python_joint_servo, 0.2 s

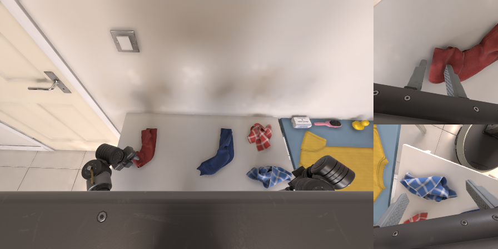R joints -15 -6 35 127 11 -112 -76, 235 -421 930, 0 0 -100, -51 86 0, 110. L joints -4 -7 28 91 -48 -77 61, 376 276 789, 16 -18 -97, 65 -72 24, 35. Torso joints 939. Base. Head 0 60. Camera 117 0 1618, 50 0 -87, 0 -100 0
right.servo_j([-0.258, -0.100, 0.619, 2.219, 0.187, -1.955, -1.333])
right.gripper.move(0.110)
left.servo_j([-0.076, -0.115, 0.495, 1.595, -0.838, -1.343, 1.064])
left.gripper.move(0.035)
torso.move(0.939)
base.move(0.000, 0.000, 0.000)
head.move(0.000, 1.046)

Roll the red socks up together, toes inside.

left.servo_j([-0.079, -0.105, 0.478, 1.584, -0.821, -1.330, 1.064])
